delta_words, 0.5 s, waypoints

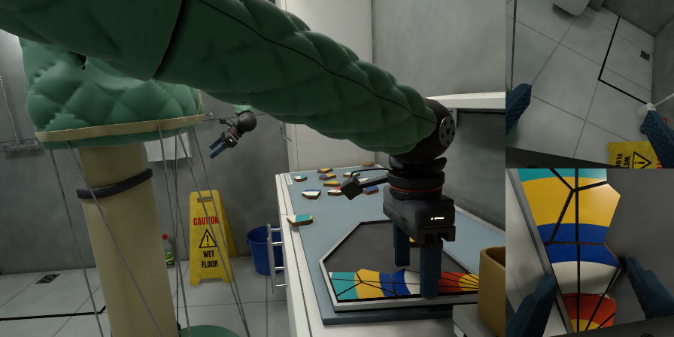R 212 263 402, 0 100 0, 3 0 100, 69. L -206 182 1370, -84 55 1, -12 -20 97, 110. Camera 305, -2 20 98, 99 11 0

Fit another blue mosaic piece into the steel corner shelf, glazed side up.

R right 30 up 30 away 100 tipnear 4 ccw 25 tipright 4 L away 1 tipaway 0
